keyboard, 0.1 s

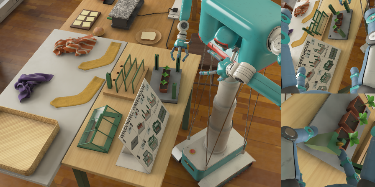R 196 1436 1628, -16 70 -70, -98 0 21, 46, tips 0 -30 123, 93 0 112, 0 30 123, -90 0 114. L 303 1046 1136, -37 51 78, 86 -13 49, 126, tips 0 73 123, 73 0 123, 0 -73 123, -73 0 123. Base. Camera 1564, -2 73 68, 100 3 0

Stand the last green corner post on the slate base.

R> r7
